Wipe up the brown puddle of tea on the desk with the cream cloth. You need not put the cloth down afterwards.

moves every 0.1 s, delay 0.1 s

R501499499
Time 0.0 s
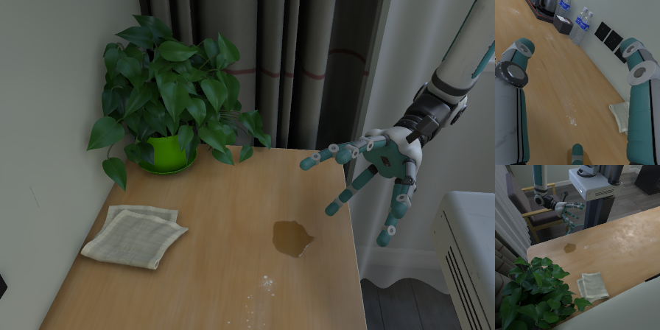C538 R543611369430529434447541574158t500410647i585472647m553573647r447573647l415472647e597497376

R496500500501501500500t500504500i496501500m498497500r502497500l504501500
R488501501501502499500t500507500i493502500m496494500r504494500l507502500
R475504503502505497500t500510500i491503500m494492500r506492500l509503500
R462506505504507495500t500510500i491503500m494492500r506492500l509503500
R453507507505509494500t500508500i490503500m494492500r506492500l510503500
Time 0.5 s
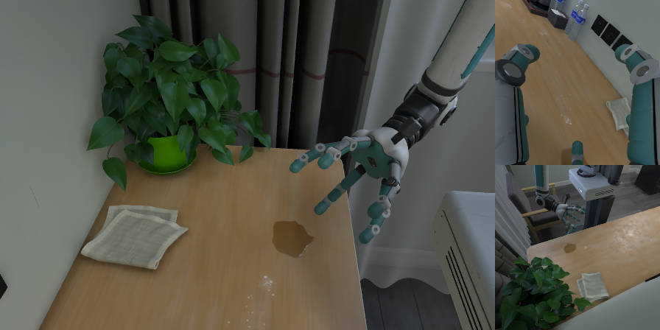C538 R536613370428533439452541578145t500419647i577475647m547565647r453565647l423475647e594497375

R449508508505510493500t500506500i490503500m494492500r506492500l510503500
R449508508504510493500t500505500i490504500m494491500r506491500l510504500
R449508508504511494500t500506500i490504500m494491500r506491500l510504500
R448508508505511494500t500507500i490504500m494491500r506491500l510504500
R448509508505511493500t500508500i490503500m493491500r507491500l511503500
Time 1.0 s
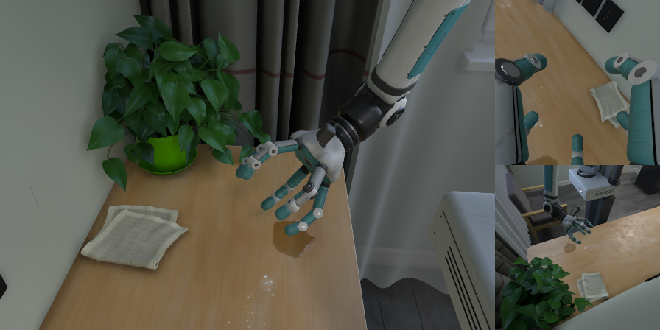C538 R508618375424546454471539587117t500430647i562480647m538552647r462552647l438480647e580496368

R447508508505510493500t500508500i489503500m493491500r507491500l511503500
R448508508505510494500t500508500i490503500m493491500r507491500l510503500
R448509508505511494500t500508500i495501500m497496500r503496500l504502500
R449511508505511494500t500508500i496501500m498497500r502497500l504501500
R450514508505510494500t500505500
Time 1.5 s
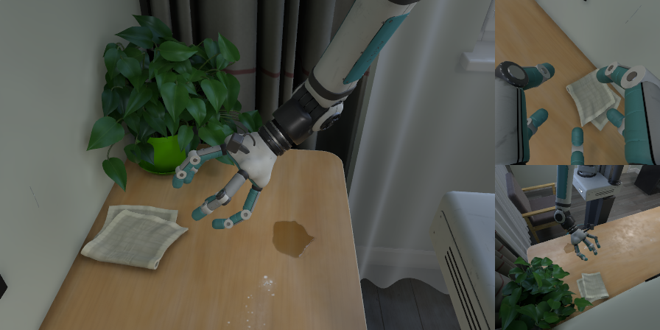C538 R482623380423557471490534593091t500442647i549484647m530541647r470541647l451484647e567499361

R452517508505509494500t500505500
R454520507505509495500t500501499i498501499m499499499r501499499
R455522507504509495500t500507499i491503498m494492498r506492498l509503498
R458525507504508495500t500502500i500501500m500499500r500499500l500500499
R460526507504507495500t500504500i496501500m498497500r502497500l504502499
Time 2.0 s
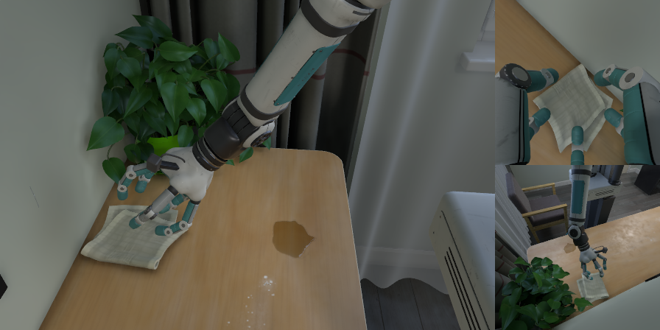C538 R454634384427568489510526596077t500451646i543486646m527537646r473537646l457486646e553509356

R468522505503506497500t500500501i504499501m502503501r498503501l496499501
R477516504502505498500m502503500r498503500
R488508502t500499500
R496502501501501500500
hold
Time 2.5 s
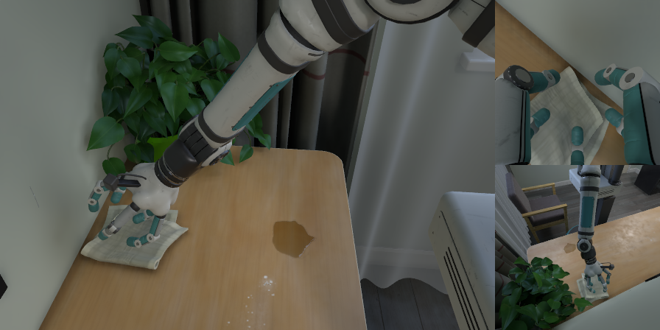C538 R441643387430571497518522596081t500451647i546485647m529539647r471539647l454485647e544522354

hold
hold
hold
R502499499
R502499498
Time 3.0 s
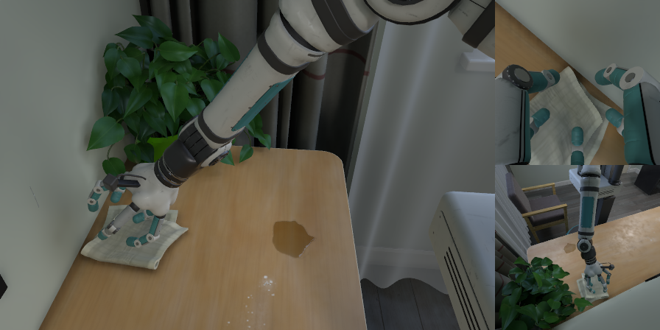C538 R441644387430571497519522596082t500451647i546485647m529540646r471540646l454485647e544522354

hold
hold
hold
R502503500
R502509500
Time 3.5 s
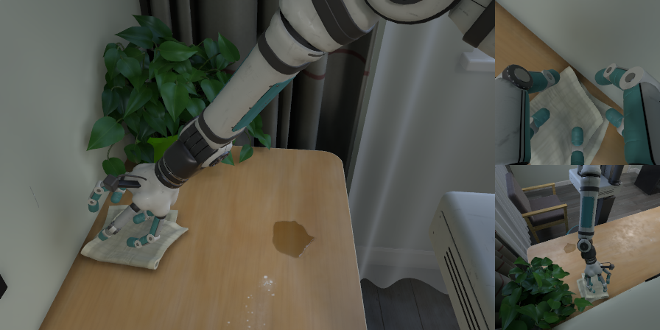C538 R441644387430571497519522596082t500451647i546485647m529540646r471540646l454485647e544522354

R502515500
R502517500
R502516500
R501510500
R501505499
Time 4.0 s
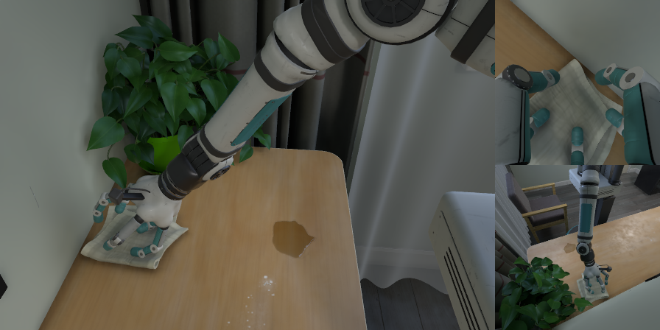C538 R442652387430571497519522596082t500451647i546485647m529540646r472539646l454485647e542528356

hold
Rr498501501l497501500
hold
R501502499t500502500i498500500m499499500r499499501l500502500
R502503499t500505500i495502500m497496500r501496501l504503501
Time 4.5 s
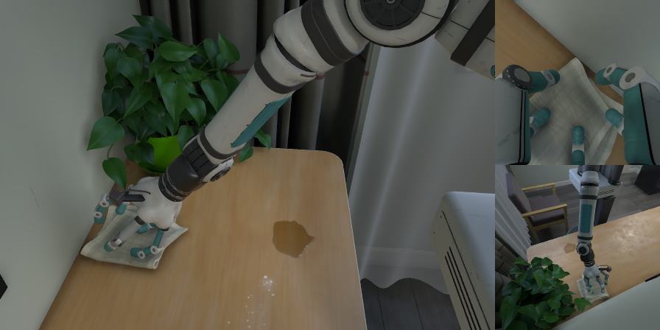C538 R442652387430571497519522596080t500451647i546485647m529540646r474538646l456484646e542528356

R504505499t500509500i491503500m495493500r503494501l507504501
R505506499t500510500i490503500m494491500r504492501l509504501
R505506499t500511500i489503500m493491500r504491500l509505500
R505505499500500500500t500511500i489503500m493491500r504491500l509505500
R506505499t500511500i489504500m493491500r503491501l509505501
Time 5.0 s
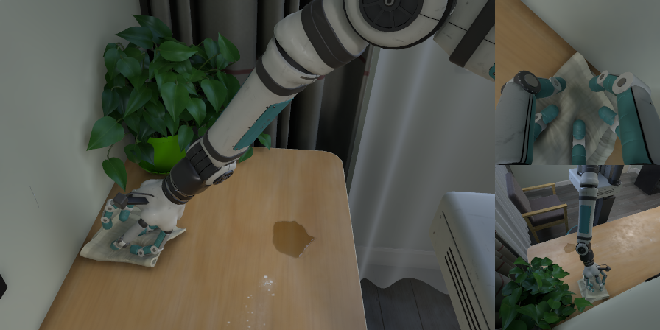C538 R443654387430571497519522596054t500465647i534489647m522530647r483528646l470488646e542529356

R506505499t500511500i489504500m493490500r504491501l509505501
R506505499t500511500i488504500m493490500r504491501l509505501
R505505499t500511500i488504499m493490500r504490500l509505500
R505505499t500511500i488504499m493490500r504490500l509505500
R505504499t500506500i494502500m493491500r501494500l505504500
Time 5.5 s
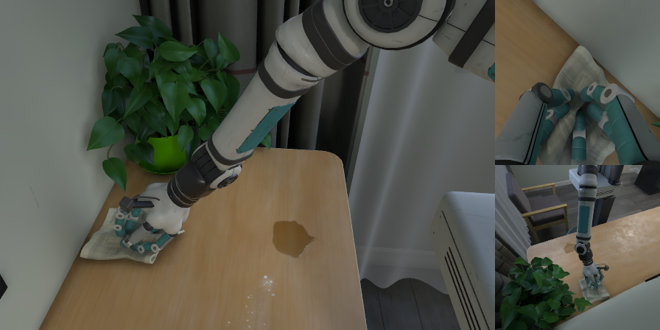C538 R445656387430571497519522596021t500482647i517494647m512516647r492516647l485492647e542529357

R505503499t500506500i494502500m496495500r500493500l504505500
R504503499t500506497i493502496m495494496r501491496l507506496
R504503499t500516490i479507486m487483485r510479486l520511486
Rt500523485i471509478m482476477r515472478l529514477
Rt500519488i476509483m485480483r512475482l525513481
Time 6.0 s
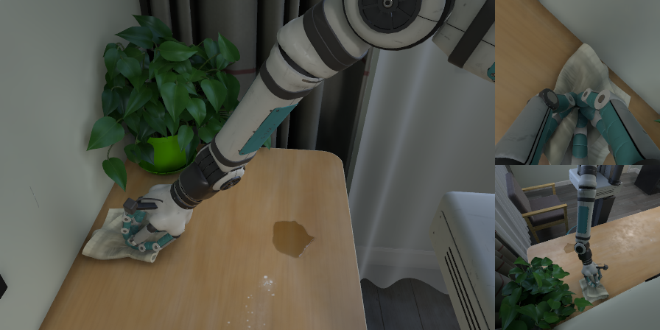C538 R446657387430571497519522596008t500488646i510496646m507508646r496513646l490493647e542530357

R505496498
R507489498t500517489i478508484m485482484l524512482
R510476498500501500500t500516490i479507485m486483485r511477484l524512483
R513463498t500515491i480507486m487484486r510478485l523511484
R517455498500501499500i481507487m488484487r510479486l522511485
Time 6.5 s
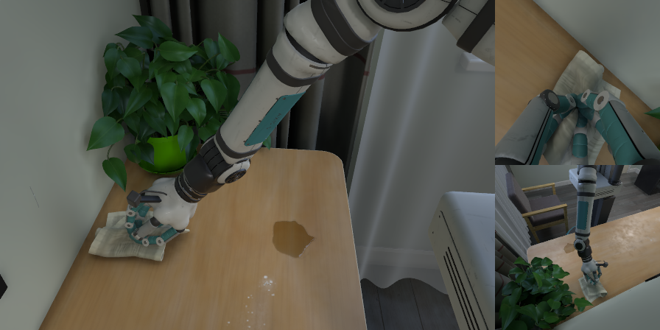C538 R450650387430571498520522596005t500490646i508497645m506507645r497512646l490493647e544525357

R521454500500502499500t500514492i482506488m488485488r509480487l521510486
R528458504500502499500t500512493i484506489m489486489r508481488l519510487
R535464509500502499500t500511493i485505490m490488490r507482489l518509488
R542474515500502499500t500510494i487505491m491489491r506483490l516508489
R546484520500503499500t500509495i488504493m492490493r505485492l515508491
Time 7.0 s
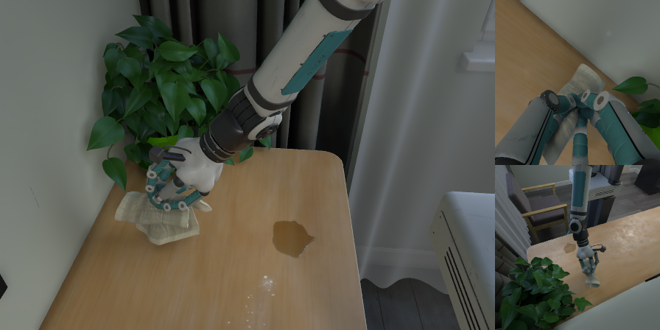C538 R462631389431572500523521595006t500490646i508497646m506507646r497513647l489494647e556504354

R549494523500503499500t500508495i489504493m493491493r504485492l514508491
R549500524500503499500i490504494m493492494r504486493l513507492
R550503525500503499500t500507496i491503494
R550503525500502499500m494493494r503487493l512507492
R550504525500502499500
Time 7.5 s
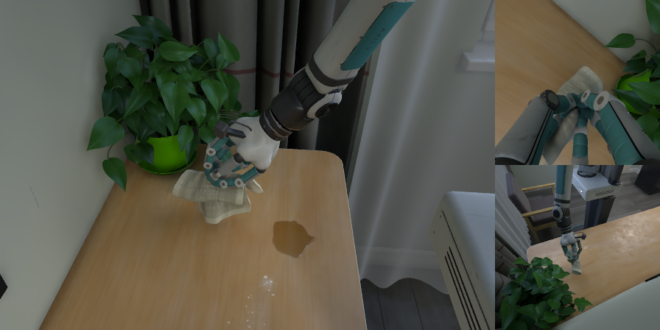C538 R490628403432573504529521594006t500490646i509497646m506508646r497513647l489494647e569496359

R549504526500503499500l512507493
R549504525500503499500m493492494r504486493l513507492
R549503525500503499500t500508496i490504494m493491494l514507492
R545503522500502499500t500508495r504485492
R539502519500502499500
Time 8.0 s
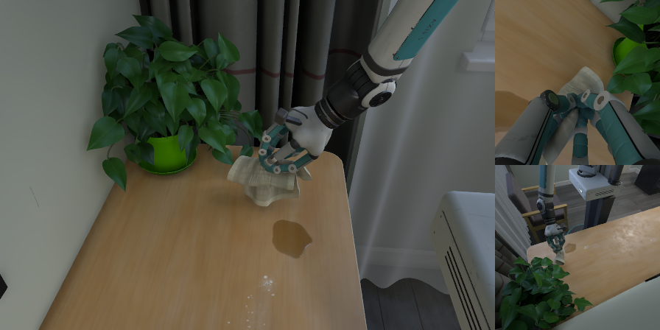C538 R513630416433574507533521592006t500490646i509497646m506508646r497513647l489494647e581495368

R528502514500502499500t500508496m493492494l513507492
R518501508i491503494r504486493
R508500503
R503499500t500507496i491503495
Rt500506496i492503495m494493495r503487493l511506493
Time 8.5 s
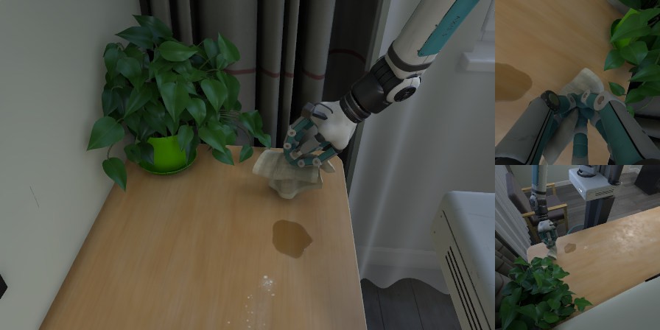C538 R526631423434575508535521591006t500490647i509497646m506508646r497513647l489494647e588496372

Rt500506497i493502496m495494496r502488494l510506494
Rt500505497i494502497m495495496r502489495l510506495
Rt500506497i493502496m495494496l510506494
Ri494502496
Rt500505497m496495496l510506494
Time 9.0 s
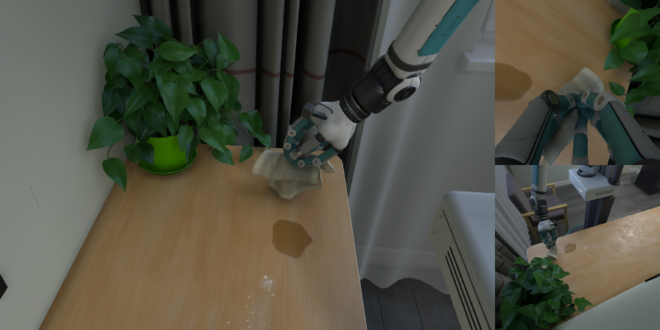C538 R526631423434575508535521591007t500490647i509497646m506508646r497514647l489494648e588496372

R501506498i495502497r501489495l509506495
R501514496m496495497
R502526492t500506497i494502496m495494496r502488494l510506494
R502534488i493503496l511506494
R501537482
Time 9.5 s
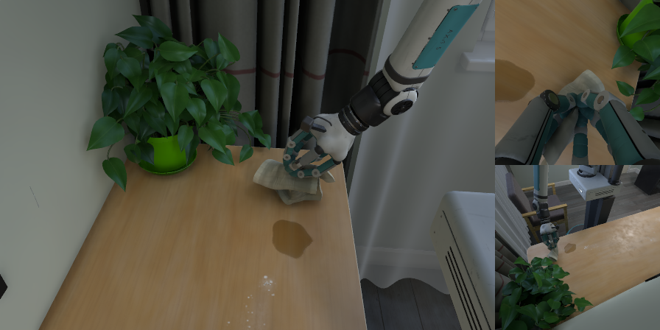C538 R526639421434575508535521591007t500490647i509496646m506508646r497514647l488494648e586499375

R500533479i493503496
R499527476
R498522474i494503497m496494496r502489495l510506494
R497515471t500505497m496495496
R497507468r501489495l509506495
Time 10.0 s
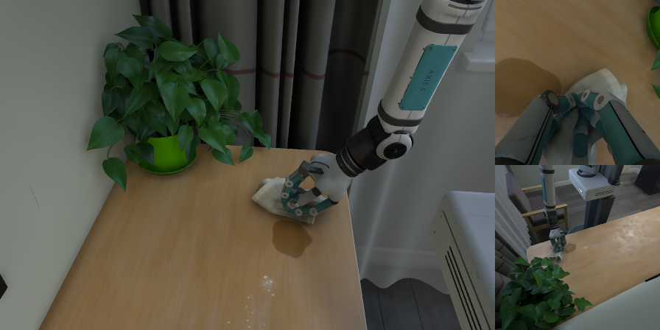C538 R526655409434575508535521591007t500490647i509497646m507508646r497514647l489494648e580509380

R496502467i495502497m496496497
R496501466m495495497
R496500466t500506497i494503496m494495496r501488495l509506494
R496500465i493503496
R496500465
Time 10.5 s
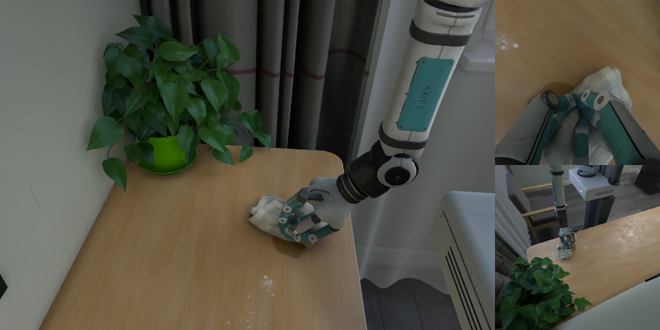C538 R523656393434575509535520591007t500490647i509496646m508507646r498514647l489494647e574508376

R496500466
R496500466t500505497i494503496r500488495l509506495
R496500465
R496500465
R496500466
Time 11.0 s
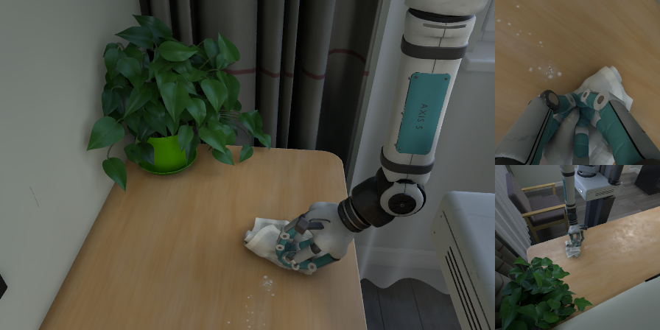C538 R521656377434575509536520591008t500490647i509496646m507508646r498514647l490494647e565507368

R500500469t500506497i493503496m494494496r500487495l510506494
R506500473
R511500488
R514500505
R513500519m494495496r500488495l509506494
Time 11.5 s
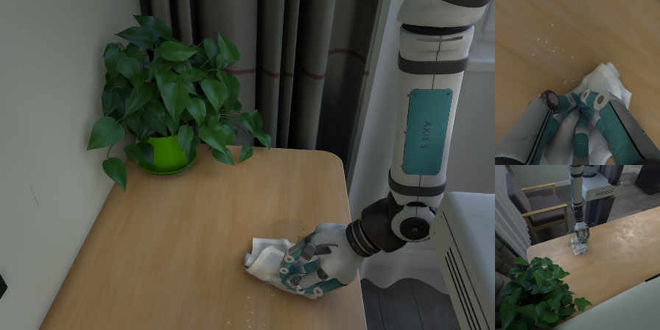C538 R523656364434575509535520591007t500490647i509496646m508507646r498514647l490494647e560507363

R510500528t500505497i494503497m494496496r500489496l508506495
R506500533
R505500534i495503497m495497497r500490496
R505500534m495496497
R505500534i494503496m494496496r500489495
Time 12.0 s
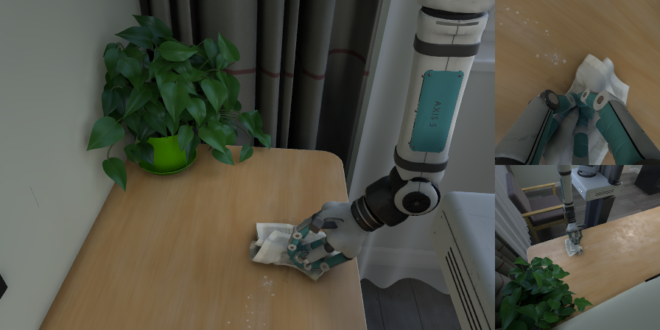C538 R527656379434575508535521591007t500489647i509496646m508507646r498513647l489493647e569507372

R505500535t500506497l509506495
R505500535i493503496m494495496r501489495
R505500534t500507497m493495496r501488495l510507494
R505500534i492504496
R505500534i493504496
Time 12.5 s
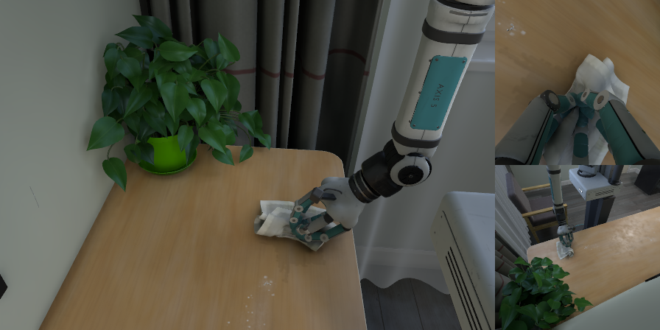C538 R529656397434575508535521591007t500490647i509496646m508507646r498513647l490493647e578508378

R505499534t500505497i494503497m494496497r500489496l509506495
R505493531i496503498m495497498r499491497l507506496
R505485526t500504498i497502498m496498498r499492497l506505497
R503473521t500503498m497499498r498492497l505505497
R501463516t500503499i498501499r498493498
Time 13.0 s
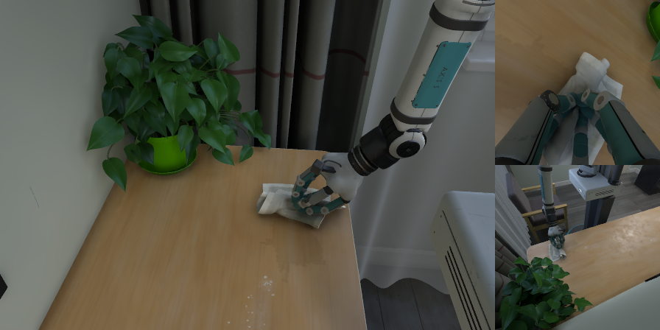C538 R532652412434575508535521591008t500489647i510496647m507508647r497514648l488493648e584508381

R499457515m498498499l505504497
R497455517m497497498r499492497l506504496
R495453519m497498498l506504496
R494454520r499492497l506504497
R495463516m498498499r499493498
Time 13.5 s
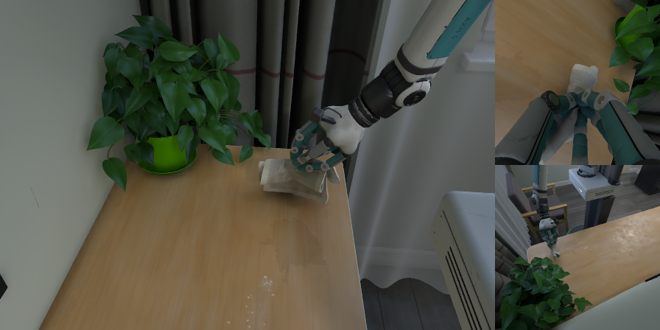C538 R530629422434575508535521591009t500489648i510496647m508509647r496514648l487494648e590495371

R496474511t500502499i498501499
R498486505m498498499
R500494501l506504497
R501498499
hold
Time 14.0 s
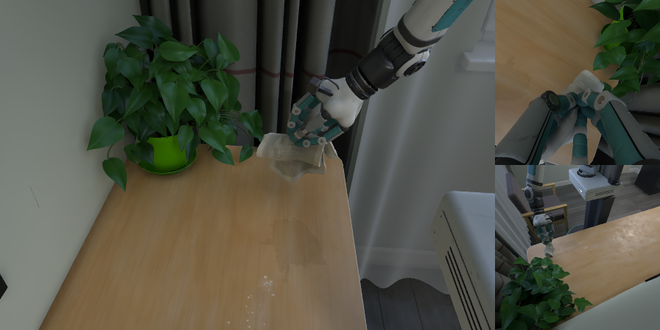C538 R528620426435575508535521591009t500489648i511497647m508509647r495515648l487494649e592490367

hold
Rl505504497
hold
hold
hold
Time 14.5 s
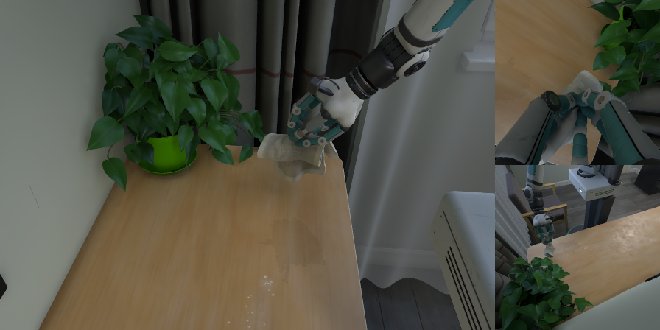C538 R528620426434575508535521591009t500489648i511497647m508509647r495514648l487494649e592490367

hold
hold
hold
hold
hold
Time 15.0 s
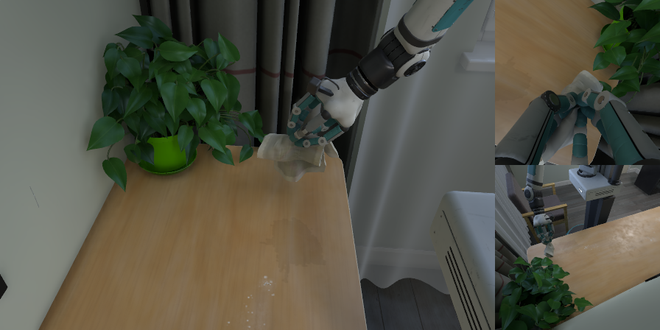C538 R528620426434575508535521591009t500489648i511497647m508509647r495514648l487494649e592490367

hold
hold
hold
hold
hold
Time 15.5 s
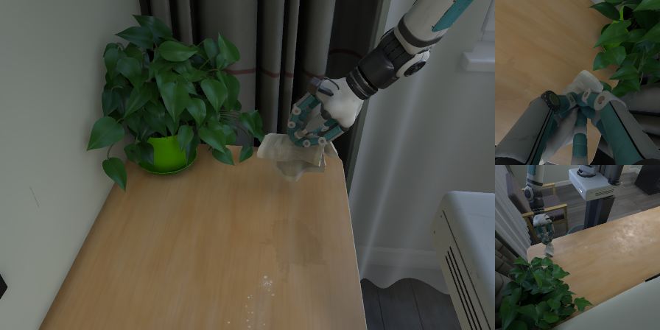C538 R528620426434575508535521591009t500489648i511497647m508509647r495514648l487494649e592490367

hold
hold
hold
hold
hold
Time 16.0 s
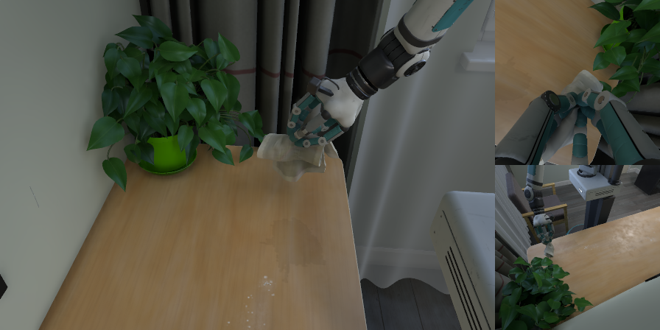C538 R528620426434575508535521591009t500489648i511497647m508509647r495514648l487494649e592490367

hold
hold
hold
hold
hold
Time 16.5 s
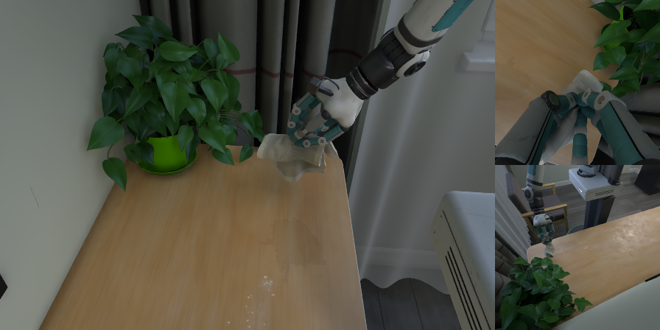C538 R528620426434575508535521591009t500489648i511497647m508509647r495514648l487494649e592490367

hold
hold
hold
hold
hold
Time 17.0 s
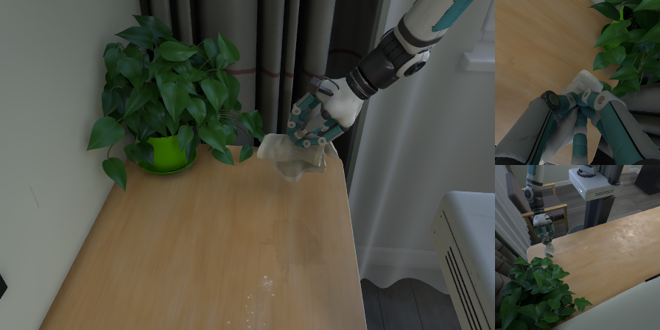C538 R528620426434575508535521591009t500489648i511497647m508509647r495514648l487494649e592490367

hold
hold
hold
hold
hold
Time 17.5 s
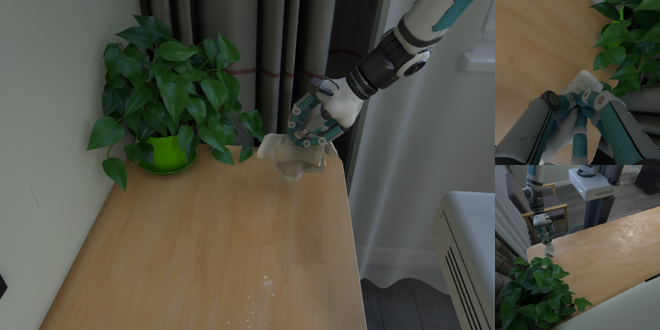C538 R528620426434575508535521591009t500489648i511497647m508509647r495514648l487494649e592490367

done
